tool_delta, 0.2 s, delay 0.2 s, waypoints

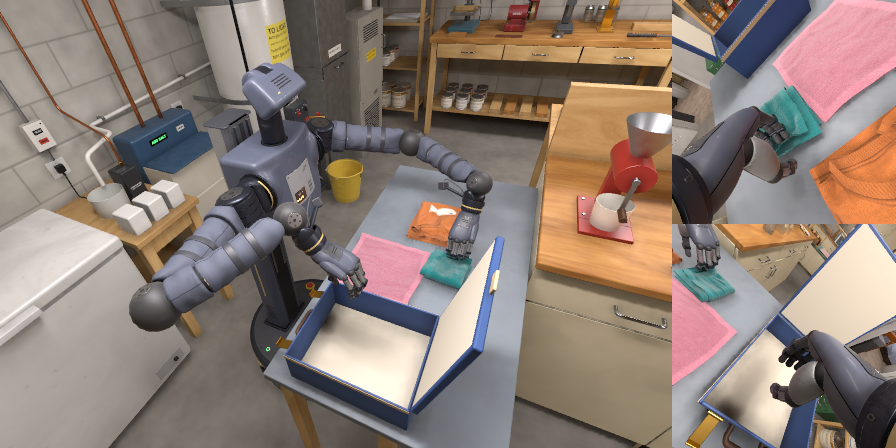R -32 651 550, 0 100 0, 94 0 -33, 35, tips 15 22 124, 21 72 125, 4 73 125, -13 73 122, -28 75 110. L 316 808 802, 6 99 10, 56 -12 82, 34, tips 15 -22 124, 21 -71 125, 4 -72 125, -13 -72 122, -28 -74 109. Base. Camera 854, -6 64 77, 100 9 0

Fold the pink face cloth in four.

R501501501500500500499t500501500i500499500m500499500r500500500l500500500 L500514483501500500501t500501500i500501500m500500500r500500500l500500500 B500500501
